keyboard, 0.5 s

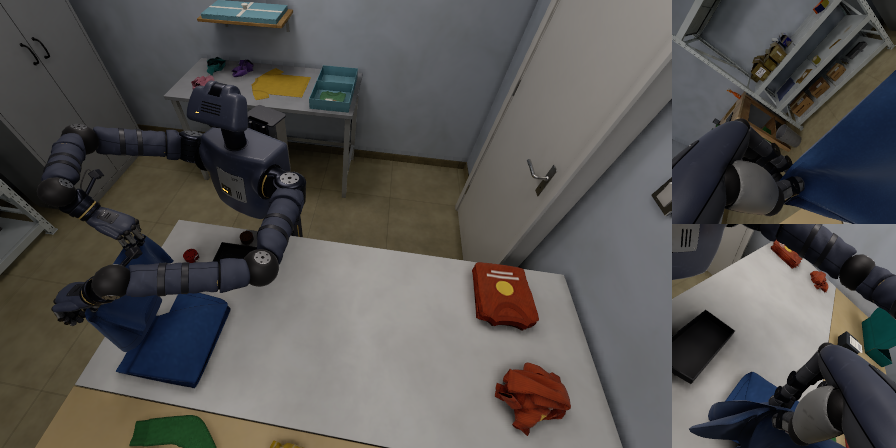R -580 755 543, 0 100 0, 99 0 -16, 2, tips 9 33 125, 21 47 125, 5 53 126, -13 47 121, -28 49 110. L -616 756 322, -28 95 -13, 95 26 -15, 0, tips 23 -39 124, 22 -58 128, 4 -51 125, -12 -48 122, -28 -49 109. Base. Camera 1908, 1 78 63, 100 -2 0

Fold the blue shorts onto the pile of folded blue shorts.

R> x2 L> x1
